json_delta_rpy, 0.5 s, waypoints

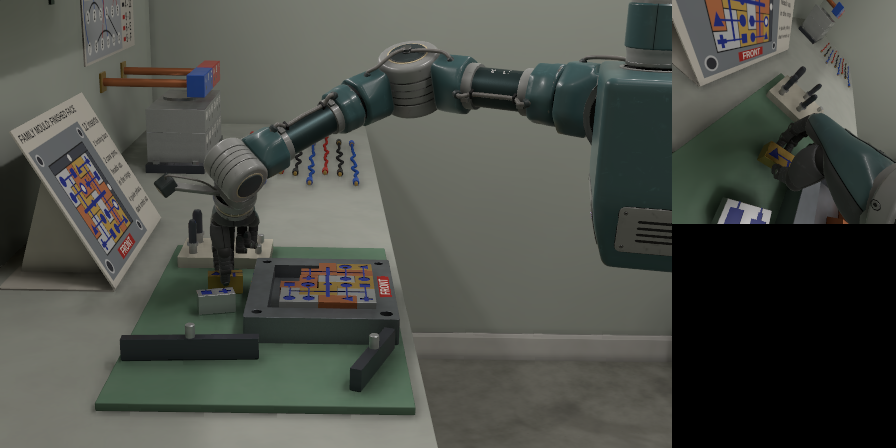R 656 -164 894, 0 0 -100, 39 -92 0, 22, tips 15 28 124, 24 65 125, 6 65 125, -10 40 59, -21 40 54. Base. Camera 162 1100 1382, 23 -93 -29, -97 -24 2

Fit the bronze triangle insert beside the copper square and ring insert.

{"arm": {"position": {"x": 0.8, "y": -2.3, "z": 0.2}, "grip": 0.07, "thumb": {"thumb_x": 3.2, "thumb_y": 25.8, "thumb_z": -9.6}, "index": {"index_x": -1.7, "index_y": -13.1, "index_z": -3.9}, "middle": {"middle_x": -0.5, "middle_y": -12.8, "middle_z": -5.5}, "ring": {"ring_x": -0.9, "ring_y": 1.6, "ring_z": -2.8}, "little": {"little_x": -0.3, "little_y": 1.1, "little_z": -2.4}}, "base": {"forward": -0.1, "left": -0.8, "turn_left": 0.0}}
